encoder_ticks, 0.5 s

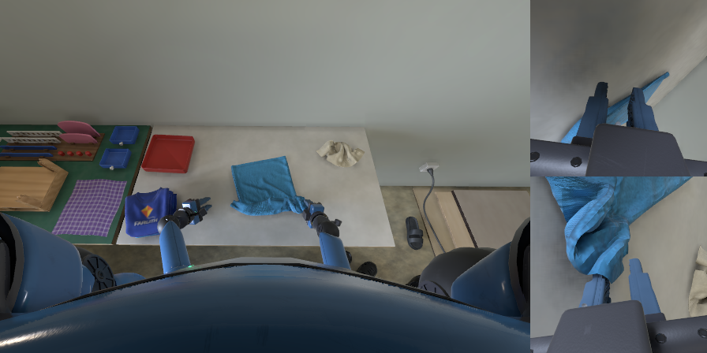R joints 1 -17 83 25 -22 -110, 437 -186 43, 70 15 -70, 71 -7 70, 25. L joints 31 -8 74 56 -53 28, 447 262 43, 65 -38 -66, 75 13 65, 25. Torso joints 838. Base. Camera 96 0 964, 47 0 -88, 1 -100 0
2059,1849,2992,2332,1795,798,25,2396,1954,2885,2681,1450,2364,25,838,0,0,2048

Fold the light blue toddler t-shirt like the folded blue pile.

2044,1825,3141,2168,1599,966,35,2354,1911,3064,2485,1381,2447,35,837,0,0,2048
